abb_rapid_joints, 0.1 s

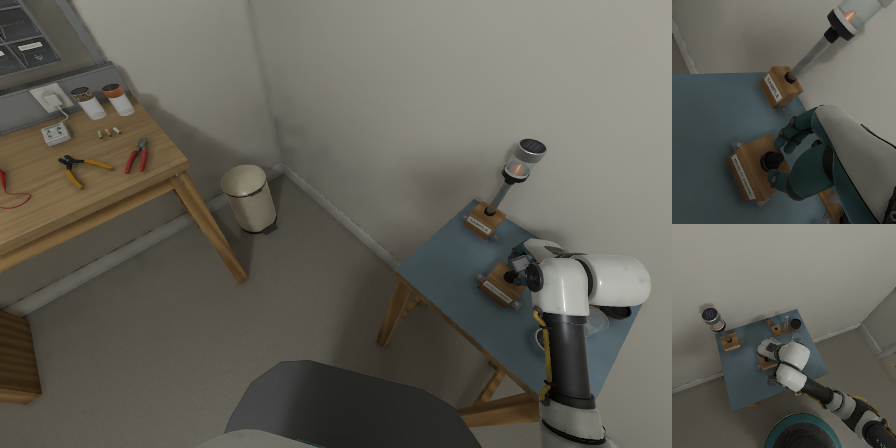R joints 8 22 118 17 -81 10, 474 -312 846, 4 -1 -100, 100 0 4, 27, tips 15 26 124, 24 67 126, 6 68 125, -10 40 66, -21 39 59. Torso joints 318. Base. Camera 93 14 1411, 60 15 -79, 23 -97 -2
MoveAbsJ [7.7,21.6,117.5,17.2,-81.1,9.9], vmax, fine, tool0;
g_MoveTo 26.8;
Set_thumb [14.9,25.8,124.4];
Set_index [23.8,67.4,125.6];
Set_middle [6.4,67.9,125.3];
Set_ring [-10.2,40.5,65.9];
Set_little [-21.1,39.4,59.3];
Set_torso [318.1];
Set_base [0.0,0.0,0.0];

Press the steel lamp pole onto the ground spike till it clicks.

MoveAbsJ [9.0,25.1,118.9,20.2,-83.1,11.9], vmax, fine, tool0;
g_MoveTo 32.2;
Set_thumb [14.9,22.9,124.4];
Set_index [23.8,70.3,125.6];
Set_middle [6.4,70.8,125.3];
Set_ring [-10.2,40.5,65.8];
Set_little [-21.5,39.4,58.6];
Set_base [0.0,0.1,0.0];
